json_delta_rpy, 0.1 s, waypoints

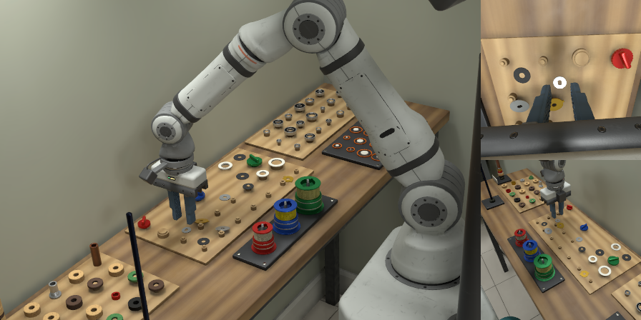R 552 136 47, 0 0 -100, 100 -1 0, 26. Camera -362 1234 994, 49 -71 -50, -84 -53 -7

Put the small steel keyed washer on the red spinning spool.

{"arm": {"position": {"x": -1.9, "y": -0.3, "z": -13.7}, "rotation": {"roll": -0.1, "pitch": -0.1, "yaw": -0.8}}}
